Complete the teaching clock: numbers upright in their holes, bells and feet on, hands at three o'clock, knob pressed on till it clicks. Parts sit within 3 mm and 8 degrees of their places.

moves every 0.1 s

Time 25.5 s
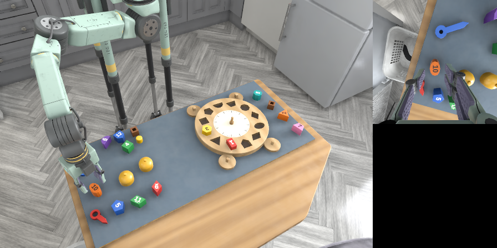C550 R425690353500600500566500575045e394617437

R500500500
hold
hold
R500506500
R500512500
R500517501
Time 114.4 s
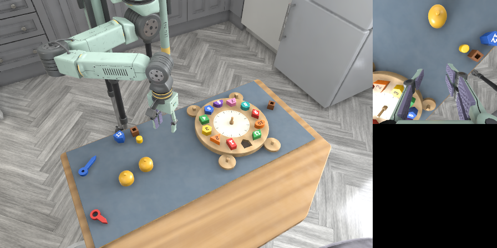C550 R475685406501600499413501548051e390636437

R433500500501512501500
R437501500501511501500
R441502500500510501500
R450504500500508501500e479509538
R459506500500507500500
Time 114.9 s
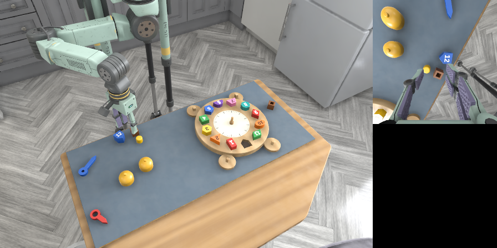C550 R446686406500600500422500563051e373639462

R474509500500505500500
R486511500500503501500
R496508500
hold
R500501500
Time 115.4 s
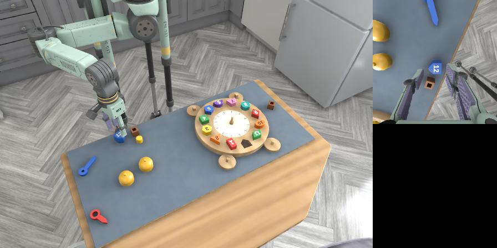C550 R436690406500600500426500568051e370641468

hold
hold
R501501500
R500506500
R500512500
R499516500
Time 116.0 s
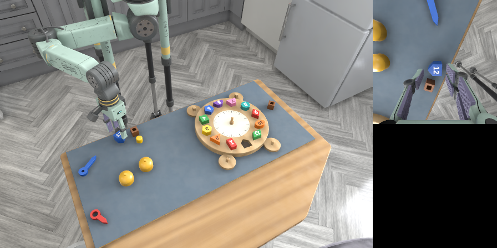C550 R436692406500600500426500568051e370643468

R500517500
R500514500
R500510500500499500500
hold
R500501500500500500500
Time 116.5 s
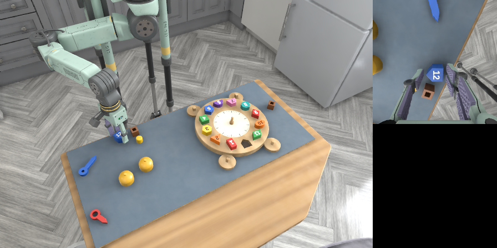C550 R436699406500600500426500567051e370646468

hold
hold
R500500500500500500476
hold
hold
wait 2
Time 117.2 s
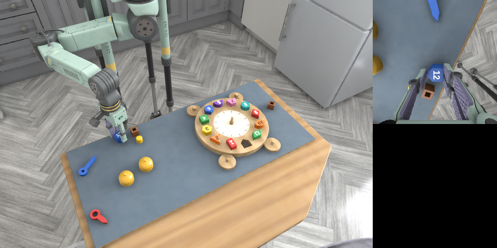C550 R436699406500600500426500567036e370646468

hold
hold
hold
R500496500
R500488500
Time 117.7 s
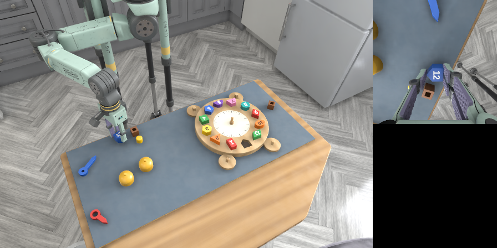C550 R436698406500600500426500567036e370645468

R502476500500497500500
R505464499500492500500
R520462498500482500500e508466483
R543471497501468500500e518466465
R561485496501459500500e528481450
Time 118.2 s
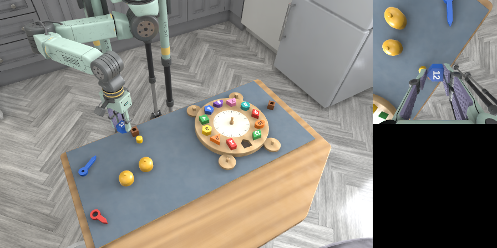C550 R445683405500600500411500546036e374633460

R568494495500455500500e534497444
R567499495500455499500e539502446
R569500495500454499500e545501447
R568501495500456499500e550502451
R569500495499456499500
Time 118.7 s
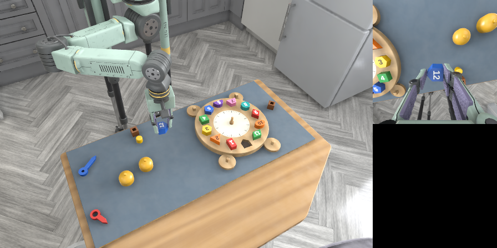C550 R480681403499600501406499467036e396632432

R568500496499456499500
R568500495499455499500
R569501495500455499500
R569501495500455499500
R568501495499456499500
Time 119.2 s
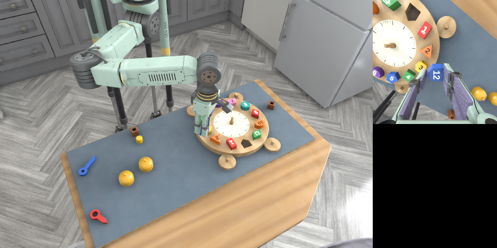C550 R512681401499600501452500412036e428632414

R568501494499455499500
R563503494499459499500
R556507495499463499500
R543513496499470499500
R527520497499478499500
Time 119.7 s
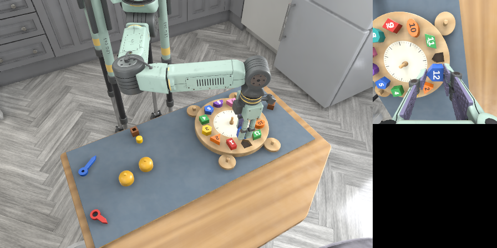C550 R547684398499600500528501404036e458633410

R513522497500487499500
R504517498500495499500
R501512499
hold
hold
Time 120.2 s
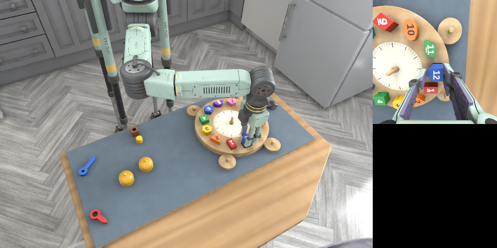C550 R550691398500600500540500408036e461637410

hold
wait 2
R500501500
hold
R500502500
R500503500
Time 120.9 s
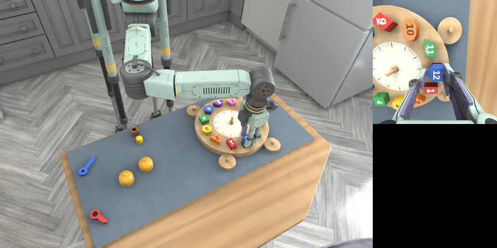C550 R550692398500600500539500408036e461637410

R500504500
R500505500
R500506500
R500506500
R500506500
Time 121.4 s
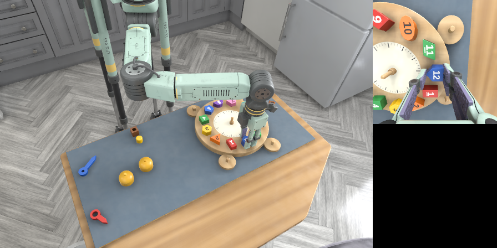C550 R550695398500600500539500408036e461639410

R499504500
R499503500
hold
hold
hold
R500500500500500500526
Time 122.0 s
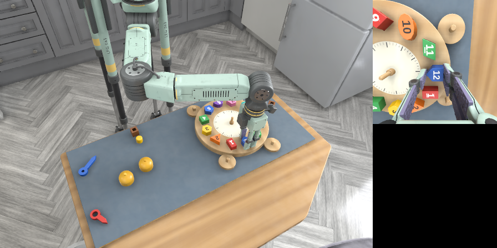C550 R550695398500600500539500408036e461639410

hold
hold
hold
hold
hold
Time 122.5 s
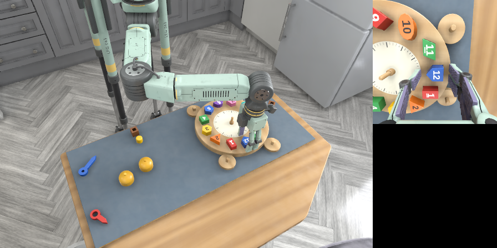C550 R550695398500600500539500408062e460639410

hold
R500495500
R500487500e502497500
R489479497500499500500
R473477493500498500500
R453480489500497500500
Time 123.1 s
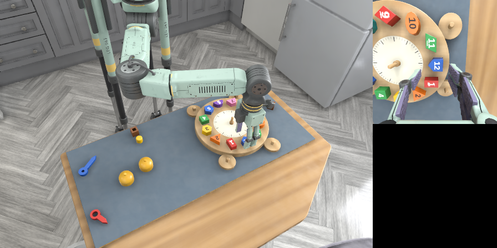C550 R547689397500600500540500408062e456636410

R441489487500497500500
R432496484500497500500
R430500484501497500500
R431500484501496501500e442506516
R429500484501496501500
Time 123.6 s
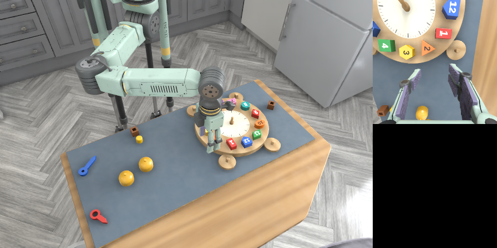C550 R511685389501600500546499411062e425636415

R430500484500496501500
R432501484500497501500
R435501485500497501500
R437502485501497500500
R445504487500497500500
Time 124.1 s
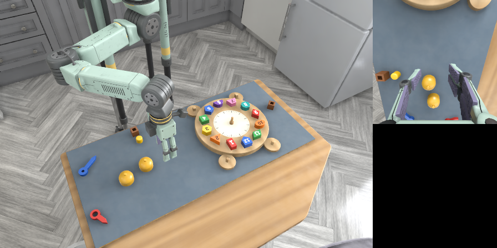C550 R476686381501600500551500414062e400638428

R457506490500498501500
R471509494
R486511497
R495510498e498508501
hold
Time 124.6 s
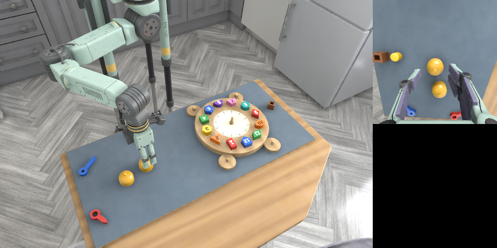C550 R462690378500600500553500415062e393641434

R500501500
R500499500500499500500
hold
R500500500500500500500
hold
hold
